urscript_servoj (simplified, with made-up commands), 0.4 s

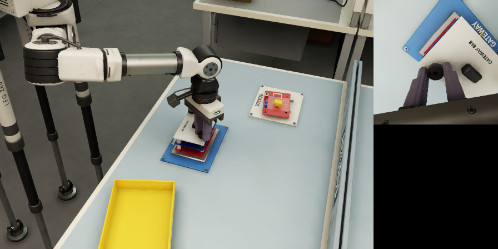R joints 46 109 -95 103 -73 81 164, 737 50 85, 0 0 -100, -95 33 0, 24. Torso joints 619. Base. Camera 1214 -689 837, -45 63 -63, 81 59 1
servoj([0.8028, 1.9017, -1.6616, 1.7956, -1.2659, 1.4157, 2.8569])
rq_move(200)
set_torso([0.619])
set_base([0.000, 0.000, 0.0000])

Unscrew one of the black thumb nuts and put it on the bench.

servoj([0.8051, 1.8803, -1.6432, 1.7967, -1.2846, 1.4363, 2.5939])
rq_move(255)
